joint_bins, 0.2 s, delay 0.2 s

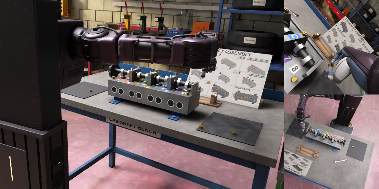R joints 108 87 -104 94 89 -57 3, 471 -452 175, 1 -1 -100, 100 7 1, 4, tips 15 26 90, 15 49 92, 5 38 53, -8 35 47, -18 34 43. Torso joints 641. Base. Camera -676 -611 445, 89 34 -31, 37 -93 5

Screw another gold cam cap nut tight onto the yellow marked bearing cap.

124 118 134 137 151 124 96 0 128 128 128 128 128 128 128 128 128 128 128 128 128 128 128 128 128 128 128
